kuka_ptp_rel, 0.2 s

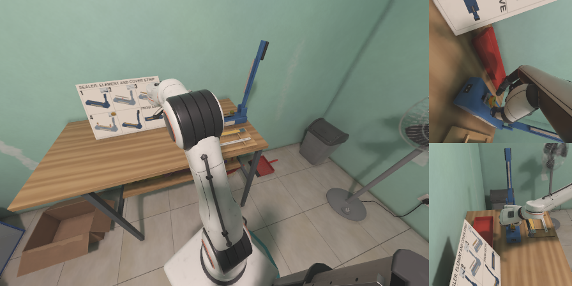R joints 13 19 92 -80 67 16, 615 -336 97, -39 -59 -71, 83 -55 0, 12, tips 23 36 178, 30 93 178, 8 47 117, -13 44 111, -26 46 101. Torso joints 344. Base. Camera 2 99 566, 53 -49 -69, -68 -73 0

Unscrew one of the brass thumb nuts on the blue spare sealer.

PTP_REL {A1 -0.46, A2 -0.84, A3 1.09, A4 -0.21, A5 0.32, A6 0.40}
GRIP(10.6)
SET_thumb({thumb_x 6.5, thumb_y 1.1, thumb_z -1.6})
